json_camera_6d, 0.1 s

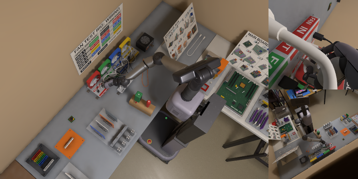R -234 -57 1714, -59 -36 72, -73 63 -28, 1, tips 16 30 90, 16 48 93, 5 39 52, -9 37 46. Base. Camera 2443, 5 -36 -93
{"arm": {"position": [-0.234, -0.057, 1.714], "rotation": [0.354, 0.685, 0.637, -0.725, 0.631, -0.275], "gripper": 0.001, "thumb": [0.016, 0.030, 0.090], "index": [0.016, 0.048, 0.093], "middle": [0.005, 0.039, 0.052], "ring": [-0.009, 0.037, 0.046]}, "base": [0.000, 0.000, 0.000]}

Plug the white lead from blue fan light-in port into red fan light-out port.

{"arm": {"position": [-0.234, -0.057, 1.716], "rotation": [0.350, 0.667, 0.658, -0.707, 0.649, -0.281], "gripper": 0.000, "thumb": [0.017, 0.047, 0.080], "index": [0.019, 0.029, 0.079], "middle": [0.005, 0.039, 0.052], "ring": [-0.009, 0.037, 0.046]}, "base": [0.000, 0.000, 0.000]}
